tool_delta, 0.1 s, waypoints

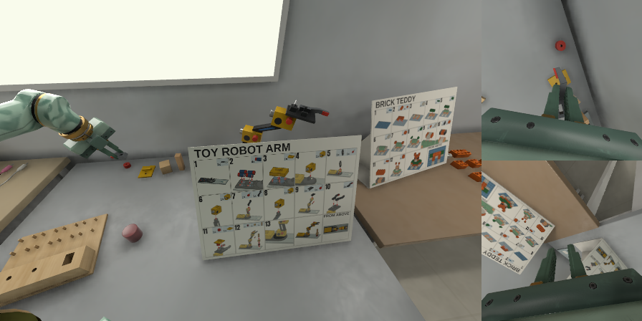R 515 271 129, -20 72 67, -43 55 -72, 22. L -432 359 431, 12 93 35, 50 -36 79, 10. Base. Head 18 42. Camera 486, 0 67 74, 100 0 0

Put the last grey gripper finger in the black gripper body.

R500500500 L398560442464472514490 B500500500 E501500
